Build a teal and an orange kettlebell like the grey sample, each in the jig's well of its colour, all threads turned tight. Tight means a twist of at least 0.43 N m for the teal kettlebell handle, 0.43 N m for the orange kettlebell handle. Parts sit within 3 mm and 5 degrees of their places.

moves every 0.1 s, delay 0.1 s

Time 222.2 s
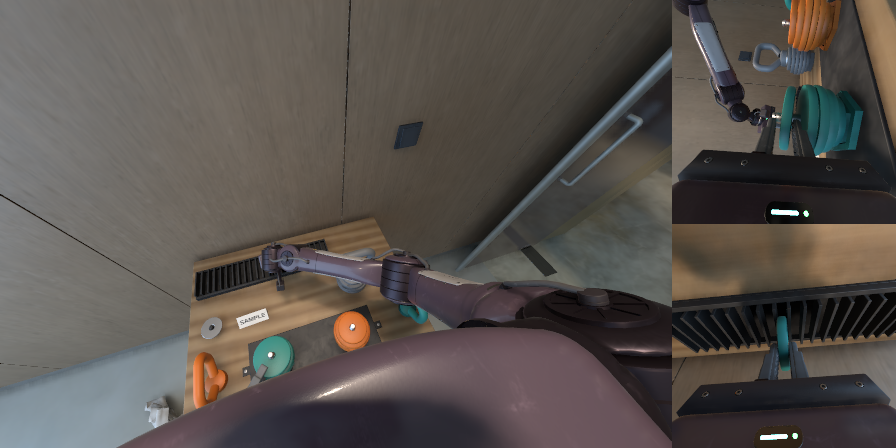C553 R450686354484585549405499470014e540612297 L452684261542500591500600501022e409606180

R499467493500501506500e514500503 L490498472497502504540
R498471491498501512500 L492497478494505508540
R499476487497501514500 L492494485492507510540
R500476484497501515500 L492490489490508512540
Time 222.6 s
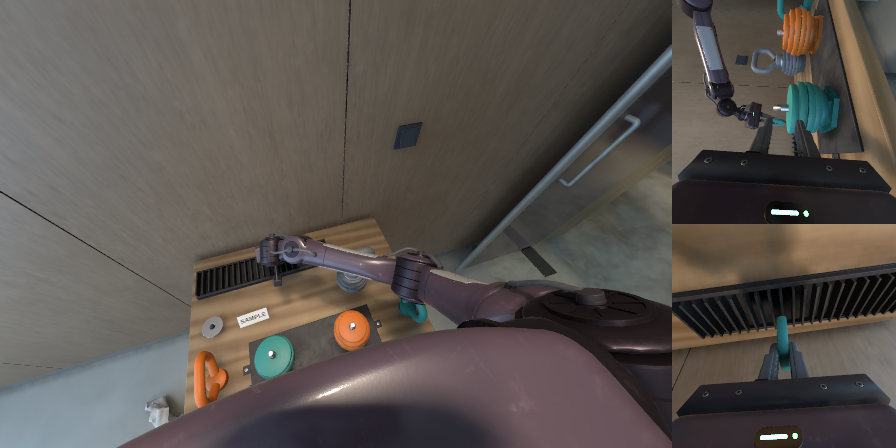C553 R449674351472584547405485471014e549614298 L448682252547511587489599493053e400597181

R500476480498501516500 L493485493489508513540
R501476478498501516500 L493482496489508513532
R502477475497500515500 L493481501490508513500
R503477475497501515500e525505489 L493480505490507512500
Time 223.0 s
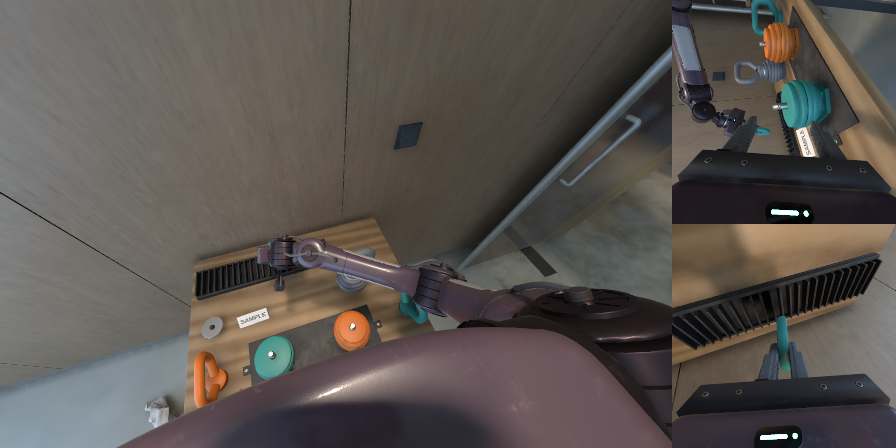C553 R449666343456578544410465473014e561618291 L444676251552533579471594481090e384577187

R504476473497501515500e526503489 L492480510489507512500
R505475471497501515500e526502487 L490480516489508513500
R506476468497501515500 L488481522489509513500
R507477466497501516500 L487483526490508512500
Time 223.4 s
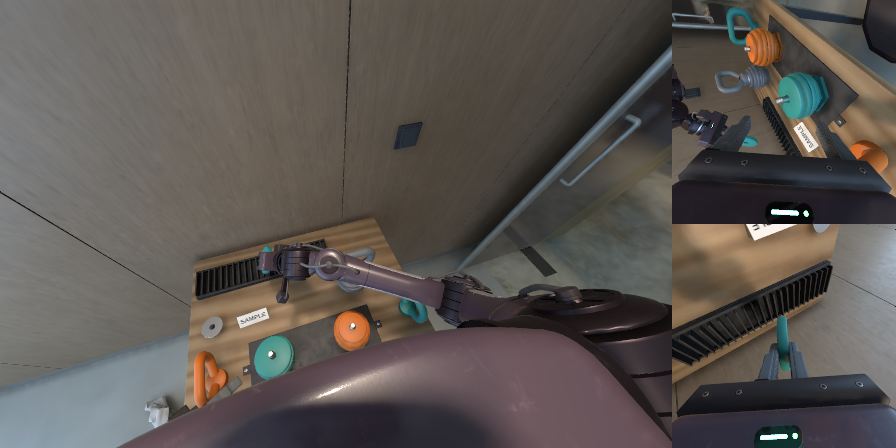C553 R450656331440569541420444477014e573619285 L440668257552555565450582470094e376558197

R508479464497501516500 L485487530490508512500
R509482462497501515500 L482491533490508513500
R509487461497500515500e525497482 L480495533491508512500
R509492462497500515500e523496481 L479500530492508511500
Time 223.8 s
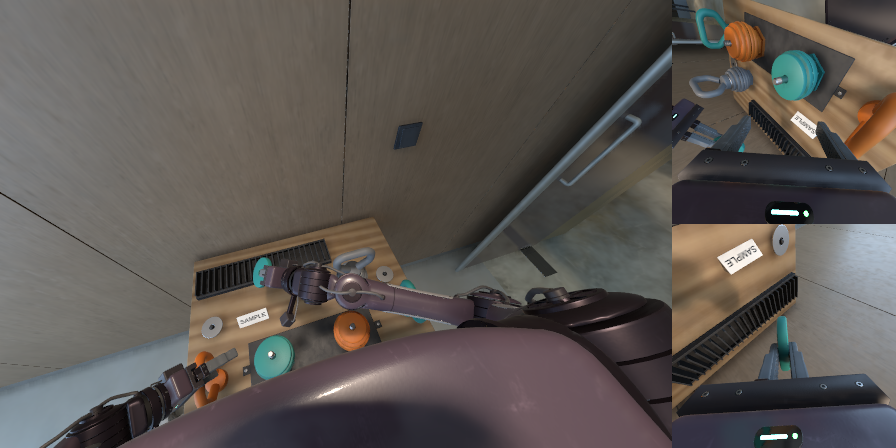C553 R453647313425554538437425482014e584618277 L431663273546575548431564466094e374550200

R510499463497501515500e520496478 L478503527492507511500
R510504464497502515500 L478506524492507511500
R509510465496501515500 L477509521492507512500
R509515466496501516500 L475511520492508512500
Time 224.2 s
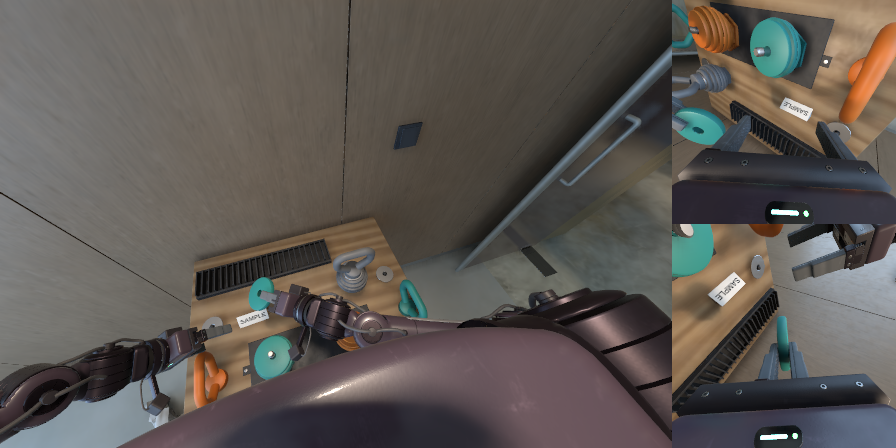C553 R457650297415538538455412488014e592617267 L420666284536587534417547468094e376565200

R508519467497501516500 L474514518491508513500e507547521
R508522468497501515500 L474517517490509514500
R507524469496501515500 L474520515490509514500
R507526470496501515500 L475523512490509513500
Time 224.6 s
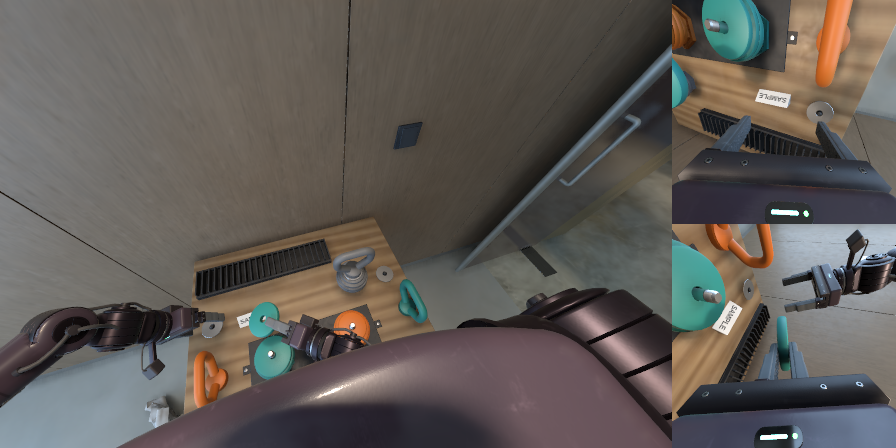C553 R460658285410522538474404493014e593617257 L409672292523595520408528474094e379584211

R506528472496501515500 L476527510491509514500
R505528474496501514500 L479531508491509514500
R502522481498500512500 L486530503492507511500
R499516488499500509500 L493526500494505509500
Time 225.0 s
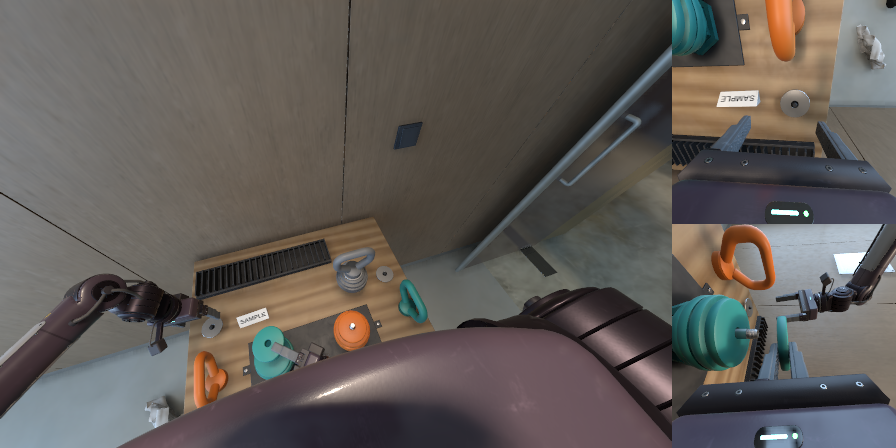C553 R462672273408503538496400499014e587621248 L398686297505600503401505485094e384594225

R499507495 L498516499
L500505499499501502500
R501498499500500501500
hold
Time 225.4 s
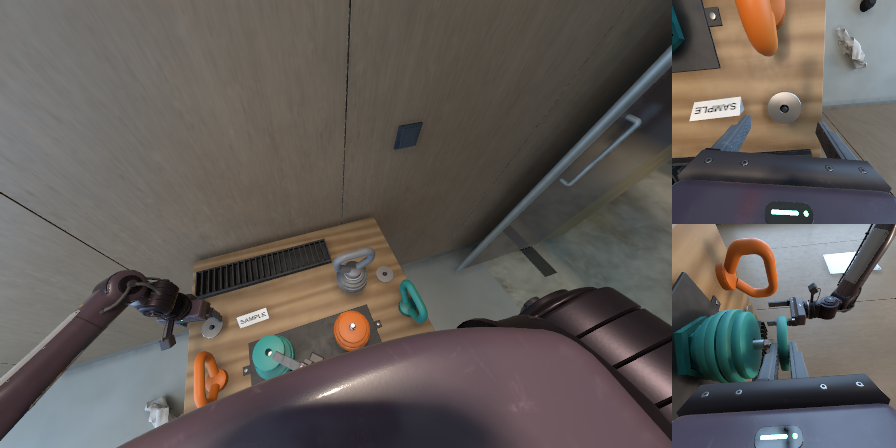C553 R461675272408501538499400500014e584622247 L397690297500600500401500488094e386596227

hold
hold
R501500499 L501509499500499500500
R502502499500500502500 L501520498
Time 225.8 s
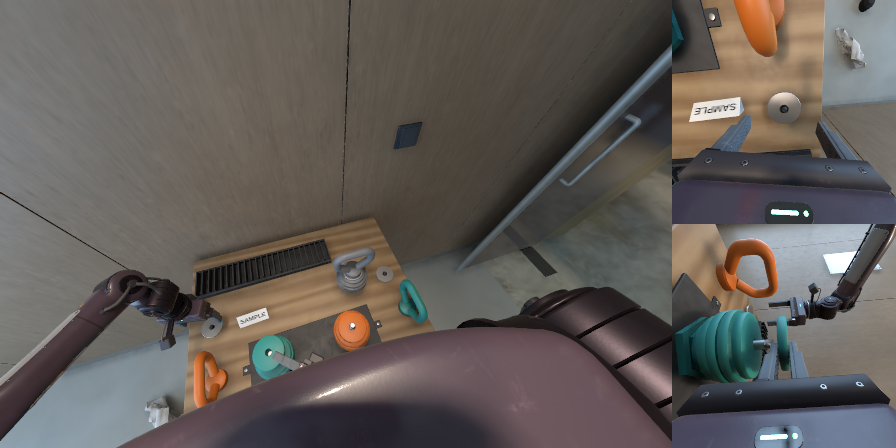C553 R461675271408501538499400500014e584622247 L397693296500600500401500487094e386596228

R502503499 L502525498
R501502499 L501524499
R501502499 L501521499
R501503500 L501517499
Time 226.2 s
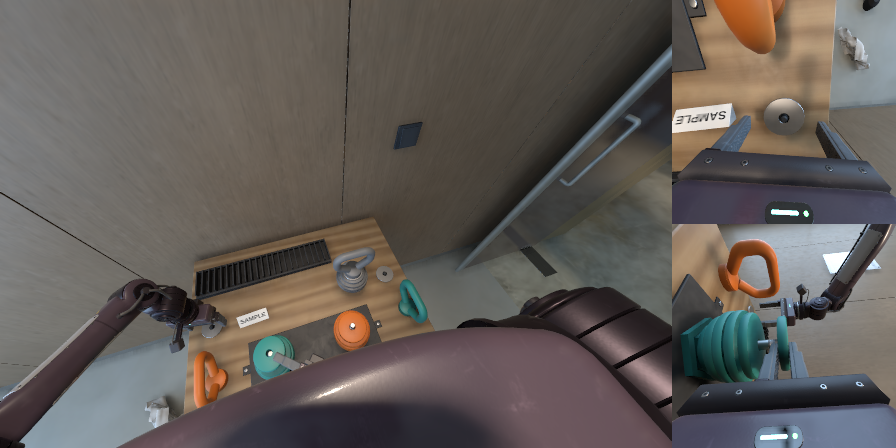C553 R461677271408500538500400501014e582622246 L397704296500600500401500487094e389600229

R501503500 L502514499
R501502499 L501511499
R501501499501500501500
L501500500
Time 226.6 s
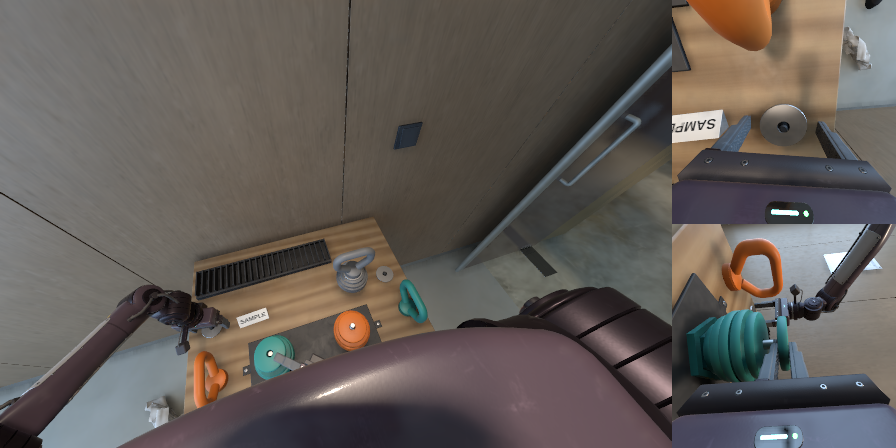C553 R461679271408500538500400500014e581623246 L397708296500600500401500487094e391602230

hold
hold
hold
R502502499500500501510 L501499500500500500460
R502505499500500501508 L501499499500500500460
